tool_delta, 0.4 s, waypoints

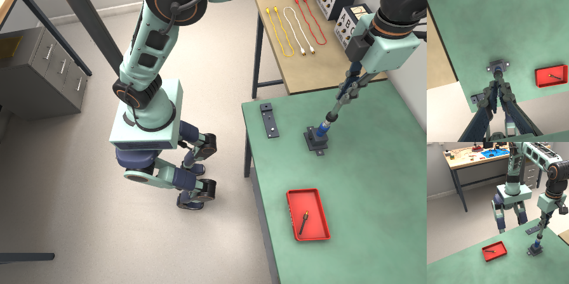R 280 455 349, 0 100 -1, 12 -1 -99, 6. Base. Camera 696, -9 88 46, 99 11 0

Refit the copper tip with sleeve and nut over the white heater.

R500500511500499500494 B500500500
